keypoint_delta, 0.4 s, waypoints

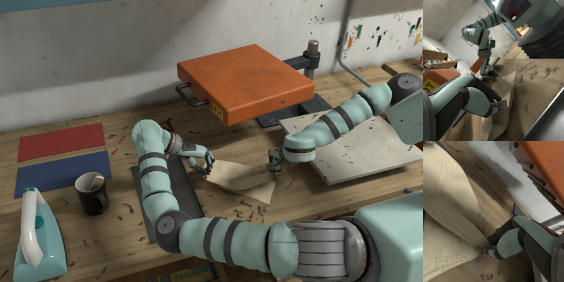R 180 802 878, -1 100 2, -25 -2 97, 0, tips 13 28 105, 19 39 104, 4 40 105. L -24 756 837, 30 95 5, -94 30 -17, 0, tips 13 -32 104, 18 -45 105, 3 -45 105. Camera 832, -1 61 79, 100 1 0

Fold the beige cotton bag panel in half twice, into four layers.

R513446485500500499500500499t501514496i498494497m500497499 L506452478515495493505497496t500494498i500503499m500502499
